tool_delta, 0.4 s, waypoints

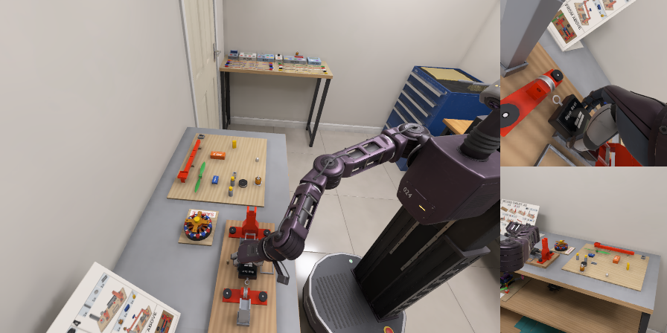R 22 697 334, 1 98 21, -100 0 6, 51, tips 12 6 105, 20 69 105, 5 69 105, -8 36 47, -18 35 43. Base. Camera 1614, 3 66 75, 100 -4 0

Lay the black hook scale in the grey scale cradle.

R490503502499497499485t502522497i499489498m500489497r500500500l500500500 B500500500
